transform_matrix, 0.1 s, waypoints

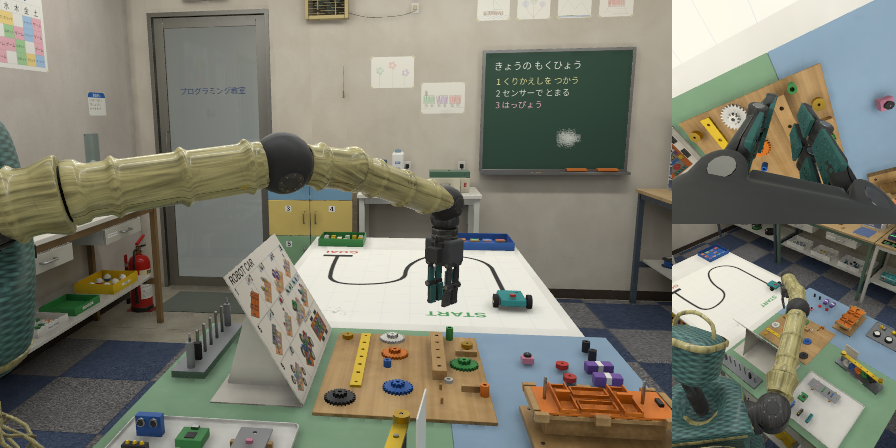R 1022 -401 867, -1 1 -100, 6 -100 -1, 30. Base. Camera -64 -1298 1309, 63 76 -18, 77 -64 -1
matrix: 0.998 0.055 -0.012 1.022 0.055 -0.998 0.007 -0.401 -0.011 -0.008 -1.000 0.867; gripper: 0.030
base: 0.000 0.000 0.000

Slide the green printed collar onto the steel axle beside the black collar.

matrix: 0.997 0.079 0.001 1.032 0.079 -0.997 -0.006 -0.406 0.000 0.006 -1.000 0.825
